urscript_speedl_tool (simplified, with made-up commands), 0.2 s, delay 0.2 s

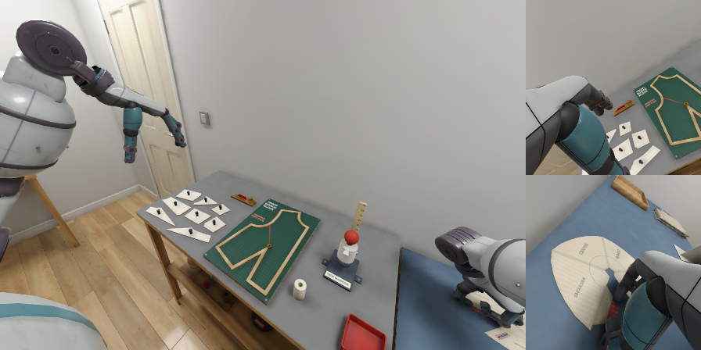R 669 651 307, 2 100 -1, 70 -2 -71, 17, tips 24 32 133, 26 84 134, 8 55 93. L -290 179 486, 0 100 0, -57 0 -82, 119, tips 21 14 152, 30 -130 154, 6 -130 154. Base. Camera 649, 0 48 88, 100 0 0

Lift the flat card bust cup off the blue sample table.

right: speedl(in_tool([0.001, -0.002, -0.002, -0.01, 0.01, 0.05]), a=5)
right: rq_move(233)
right: set_thumb([-0.001, 0.014, -0.001])
right: set_index([0.001, -0.013, -0.002])
right: set_middle([0.000, 0.000, 0.000])
left: speedl(in_tool([0.000, 0.000, 0.000, 0.00, 0.00, 0.00]), a=5)
left: rq_move(0)
left: set_thumb([0.000, 0.000, 0.000])
left: set_index([0.000, 0.000, 0.000])
left: set_middle([0.000, 0.000, 0.000])
set_base([0.000, 0.000, 0.00])
